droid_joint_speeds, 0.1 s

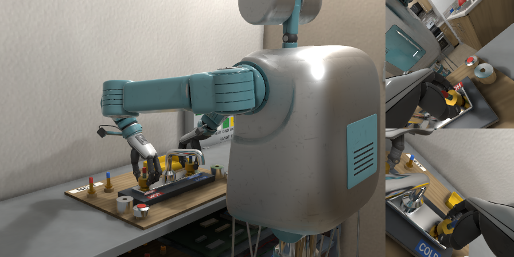R joints 86 25 -106 117 36 -84 104, 440 -62 71, 0 0 -100, 100 -5 0, 30, tips 16 23 124, 24 68 125, 6 68 125. L joints 88 18 -104 63 119 -97 -131, 446 141 71, 0 0 -100, 100 9 0, 30, tips 14 -24 124, 24 -70 125, 6 -69 125. Torso joints 353. Base. Camera -546 1053 546, 64 -73 -23, -75 -66 0

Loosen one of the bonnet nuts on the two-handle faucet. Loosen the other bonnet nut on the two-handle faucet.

[0.40, 0.52, -0.45, -0.09, 0.23, 1.98, -1.96, 0.84, -0.001, 0.022, -0.001, -0.001, -0.018, -0.005, 0.001, -0.023, -0.006, -0.03, 0.71, 0.04, 0.67, 0.33, 1.18, 1.65, 0.84, 0.003, -0.015, -0.002, 0.000, 0.000, 0.000, 0.003, 0.011, -0.007, 0.010, 0.000, 0.000, 0.00]
